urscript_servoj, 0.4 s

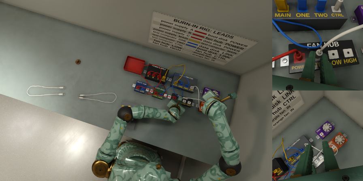R joints 147 21 -101 65 -133 123 -155, 647 -211 358, 49 -29 -82, -51 -86 0, 20. L joints 120 -1 -112 83 81 -65 99, 632 -99 46, 64 -21 -74, -31 -95 0, 11. Torso joints 193. Base. Camera 382 144 1272, 18 5 -98, 31 -95 1
servoj([2.5581, 0.3627, -1.7653, 1.1297, -2.3202, 2.1402, -2.6979]) # right
rq_move(208) # right
servoj([2.0921, -0.0252, -1.9550, 1.4454, 1.4224, -1.1398, 1.7323]) # left
rq_move(230) # left
set_torso([0.193])
set_base([0.000, 0.000, 0.0000])

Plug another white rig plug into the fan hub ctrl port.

servoj([2.5553, 0.3581, -1.7662, 1.1155, -2.3193, 2.1371, -2.7052]) # right
servoj([2.0615, -0.0393, -1.9632, 1.4089, 1.4352, -1.1261, 1.6995]) # left
rq_move(255) # left
set_torso([0.192])
set_base([0.000, 0.000, -0.0001])
